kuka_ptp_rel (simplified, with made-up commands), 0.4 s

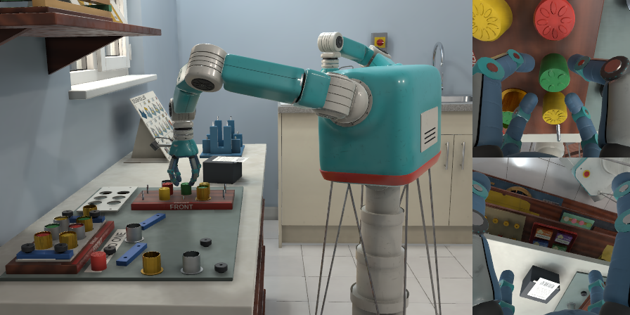R joints 81 81 -42 138 120 -101 -9, 281 -265 257, 0 0 -100, 0 100 0, 126, tips 0 -73 123, 72 0 123, 0 72 123, -72 0 123. L joints 100 57 -110 90 -71 62 28, 516 276 72, 0 0 -100, 96 -28 0, 46, tips 0 29 123, 29 0 123, 0 -30 123, -29 0 123. Torso joints 398. Base. Camera -459 1517 457, 53 -83 -20, -85 -53 -2

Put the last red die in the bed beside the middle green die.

R: PTP_REL {A1 -0.05, A2 0.03, A3 0.01, A4 -0.03, A5 -0.02, A6 0.00, A7 -0.07}
L: PTP_REL {A1 -0.14, A2 14.60, A3 -0.61, A4 5.48, A5 -1.23, A6 2.12, A7 -8.84}
L: GRIP(46.1)
